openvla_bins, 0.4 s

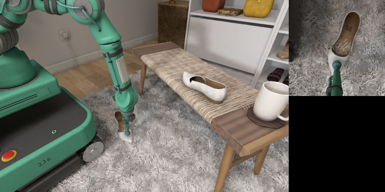R -99 217 987, -6 69 73, 59 -56 58, 0. Camera 805, -2 -81 -58

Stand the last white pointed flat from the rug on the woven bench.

126 138 136 128 128 128 0
